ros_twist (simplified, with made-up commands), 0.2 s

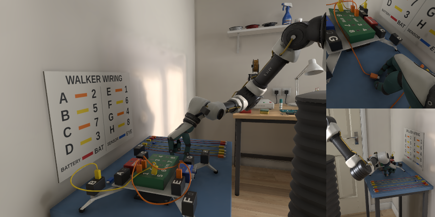R 437 -416 15, 12 24 -96, 89 -46 0, 11, tips 15 29 124, 15 66 125, 7 44 69, -10 40 63, -22 40 55. Base. Camera 903 97 324, -60 -78 -16, -79 61 -4

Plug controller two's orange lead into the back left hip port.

twist: {linear: {x: 0.001, y: 0.001, z: 0.017}, angular: {x: 0.00, y: 0.00, z: 0.00}}
gripper: {position: 0.011}
thumb: {thumb_x: 0.000, thumb_y: 0.000, thumb_z: 0.000}
index: {index_x: 0.000, index_y: 0.000, index_z: 0.000}
middle: {middle_x: 0.000, middle_y: -0.006, middle_z: 0.011}
ring: {ring_x: 0.000, ring_y: 0.002, ring_z: 0.005}
little: {little_x: 0.004, little_y: -0.007, little_z: 0.013}
cmd_vel: {linear: {x: 0.000, y: 0.000}, angular: {z: 0.00}}
